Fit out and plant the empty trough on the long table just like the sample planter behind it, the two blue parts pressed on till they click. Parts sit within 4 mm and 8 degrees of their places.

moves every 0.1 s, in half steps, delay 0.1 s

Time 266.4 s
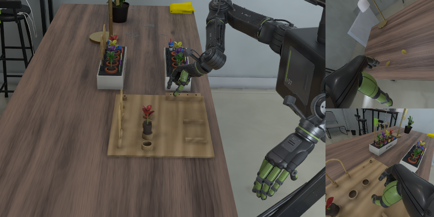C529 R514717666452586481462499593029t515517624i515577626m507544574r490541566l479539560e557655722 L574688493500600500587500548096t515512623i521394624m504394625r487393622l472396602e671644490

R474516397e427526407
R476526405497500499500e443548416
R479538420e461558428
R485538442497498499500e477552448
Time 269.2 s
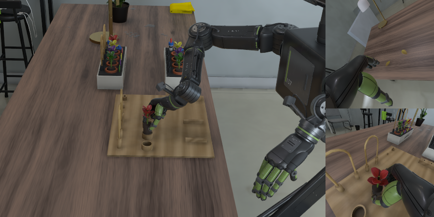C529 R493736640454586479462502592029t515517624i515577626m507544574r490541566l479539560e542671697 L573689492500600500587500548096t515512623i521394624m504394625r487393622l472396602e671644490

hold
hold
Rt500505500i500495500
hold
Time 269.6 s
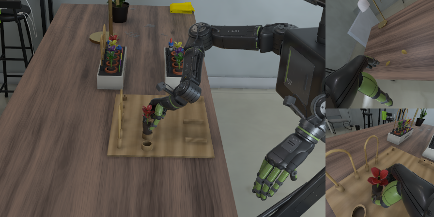C529 R493736640454586479462502592028t515517624i515577626m507544574r490541566l479539560e542671697 L574689492500600500587500548096t515512623i521394624m504394625r487393622l472396602e671644490

Ri500494500
Rt500504500i500494500
Ri500494500
Rt500504500i500494500
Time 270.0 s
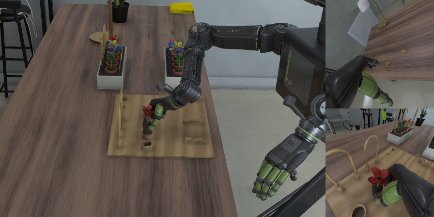C529 R493736640454586479462502592019t515523624i515569626m507544574r490541566l479539560e542671697 L573689493500600500587500548096t515512623i521394624m504394625r487393622l472396602e671644490

Rt499500500i500498500
Rt500505499i500495498m500500499r500500499l500500499
Rt500507499i501492498m500500497r500500497l500500497
Ri501493498l501500497
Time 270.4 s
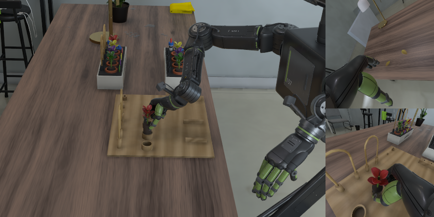C529 R493736640454586479462502592018t515523624i515567625m507544573r490541565l479539559e542671697 L573689493500600500587500548096t515512623i521394624m504394625r487393622l472396602e671644490

Rt501508499i501493499m500500497r500500497
Rm500500497r500500497l501501498
Rm500500497l500500498
R501496502i501492498m500500497r499500497l500500498
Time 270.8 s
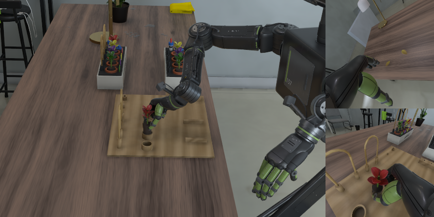C529 R493736640454586479462502592017t515524625i515567626m507544569r491541561l479540555e542671697 L573689493500600500587500548096t515512623i521394624m504394625r487393622l472396602e671644490

R501490502m500500497l500500498
R501482502
R501470502m500501498r500501498l500501499
R501460504
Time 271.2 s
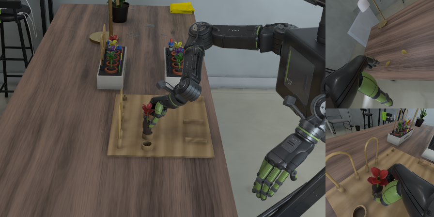C529 R493734640454586479461502592017t515523625i515566626m507544566r490540559l479540553e542671697 L573689493500600500587500548096t515512623i521394624m504394625r487393622l472396602e671644490

R503450512
R506442527
R511440555e523462555
R516444584
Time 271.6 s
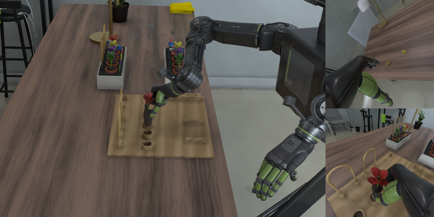C529 R494721646454586479462502592017t515523625i515566626m507545565r490541558l478540553e545664705 L573689492500600500587500548096t515512623i521394624m504394625r487393622l472396602e671644490

R517456600
R519468606
R520474607
R520476607
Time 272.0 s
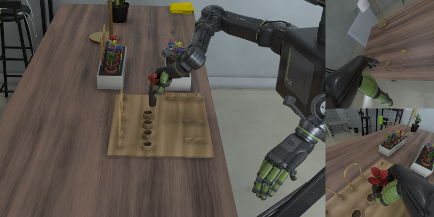C529 R498714666454586479461502592017t515523625i515566626m507545565r490541558l478540553e555661720 L574689493500600500587500548096t515512623i521394624m504394625r487393622l472396602e671644490

R519474606
R519474606
R520476607
R520476607
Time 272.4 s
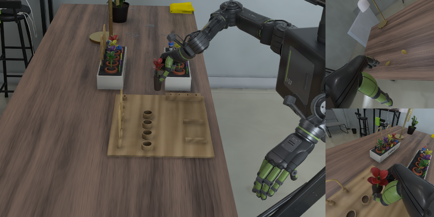C529 R502709689454586479461502592017t515523625i515566626m507545565r490541558l478540553e575661736 L574688493500600500587500548096t515512623i521394624m504394625r487393622l472396602e671644490

R520474605
R520474605
R519476606e595516523
R519476606e591520516
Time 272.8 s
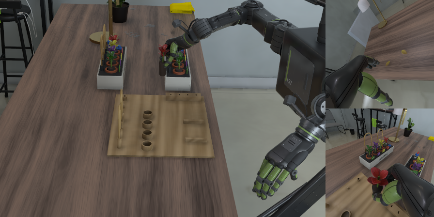C529 R507704712454586479461502592017t515523625i515566626m507545565r490541558l478540553e597662745 L574688493500600500587500548096t515512623i521394624m504394625r487393622l472396602e671644490

R517476604e576520509
R516474605
R517476604500500500500
R519476606
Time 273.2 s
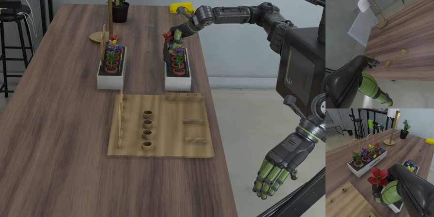C529 R511698735454586479461502592017t515523625i515566626m507545565r490541558l478540553e614666747 L574688493500600500587500548096t515512623i521394624m504394625r487393622l472396602e671644490

R519476606
R517474604e532510498
R517474604501500502500e518510498
R517474604e513508498
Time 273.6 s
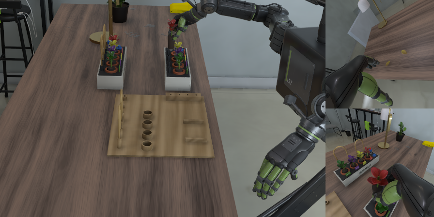C529 R516692761453586478461502592017t515523625i515566626m507545565r490541558l478540553e624668747 L574688493500600500587500548096t515512623i521394624m504394625r487393622l472396602e671644490

R517476604
R517476604
R516480602
R516486602
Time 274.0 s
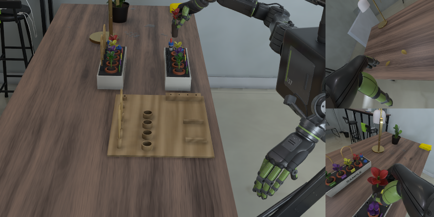C529 R521688784453586478461502592017t515523625i515566626m507545565r490541558l478540553e623668747 L574688493500600500587500548096t515512623i521394624m504394625r487393622l472396602e671644490

R515506589
R512528571
R509546549
R504556531e494516499
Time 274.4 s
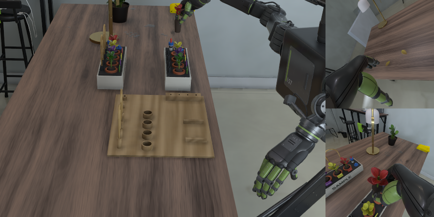C529 R524693800453586478461502592017t515523625i515566626m507545565r490541558l478540553e620667747 L574688493500600500587500548096t515512623i521394624m504394625r487393622l472396602e671644490

R502562513e502516499
R501564504
R500564500
R499560498
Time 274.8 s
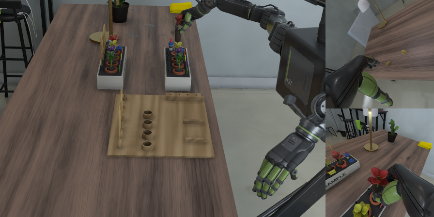C529 R525707803453586479461502592017t515523625i515566626m507545565r490541558l478540553e620670747 L574688493500600500587500548096t515512623i521394624m504394625r487393622l472396602e671645490

R499550498
R499534498
R498514497
R499502498
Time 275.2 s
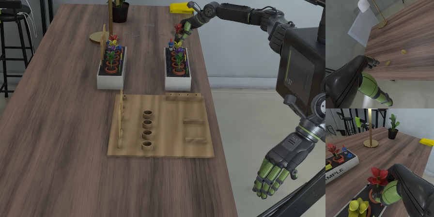C529 R525716803453586479461502592017t515523625i515566626m507545565r490541558l478540553e620671747 L574688493500600500587500548096t515512623i521394624m504394625r487393622l472396602e671645490

hold
hold
hold
hold
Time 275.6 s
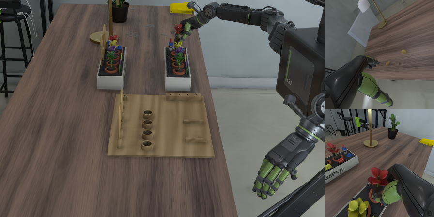C529 R525716803453586479461502592017t515523625i515566626m507545565r490541558l478540553e620671747 L574688493500600500587500548096t515512623i521394624m504394625r487393622l472396602e671645490

hold
R498496494
R497496492
hold
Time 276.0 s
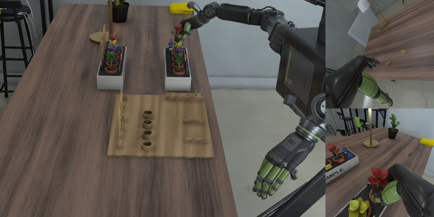C529 R524716802453586479461502592017t515523625i515566626m507545565r490541558l478540553e620671747 L574688493500600500587500548096t515512623i521394624m504394625r487393622l472396602e671645490

hold
R499508498500496500500
R502520499503494501500
R502532499
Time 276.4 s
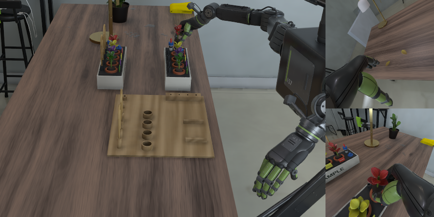C529 R525718802454586478459501591017t515523625i515566626m507545565r490541558l478540553e620671747 L574688493500600500587500548096t515512623i521394624m504394625r487393622l472396602e671645490

R500540500
R499542498
R498536497
R499528498
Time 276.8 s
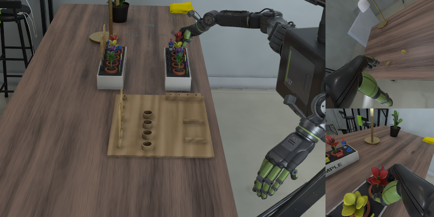C529 R525726802454586478459501591017t515523625i515566626m507545565r490541558l478540553e619672747 L574688493500600500587500548096t515512623i521394624m504394625r487393622l472396602e671645490

R499518498
R499508498
hold
hold
